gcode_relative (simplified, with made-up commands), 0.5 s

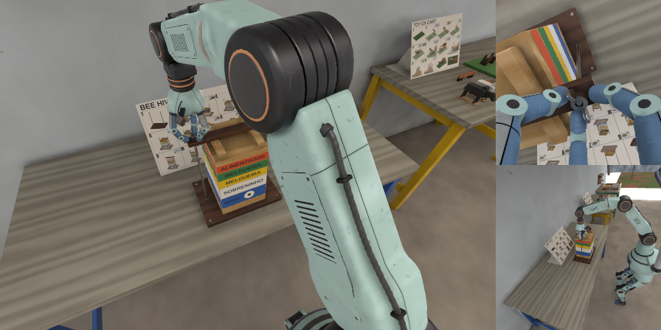R 561 16 1083, 0 0 -100, 87 49 0, 22, tips 0 -18 147, 18 10 147, -16 9 147. Base. Camera 40 167 1521, 57 -37 -74, -54 -84 0

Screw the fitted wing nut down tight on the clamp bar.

G91 G1 X0.0 Y0.0 Z0.0 A-0.1 B-0.1 C-1.6 S0.6
M100 (thumb) 0.0 6.3 -1.7
M100 (index) -7.3 -4.3 -2.6
M100 (middle) 4.9 -2.5 -3.1
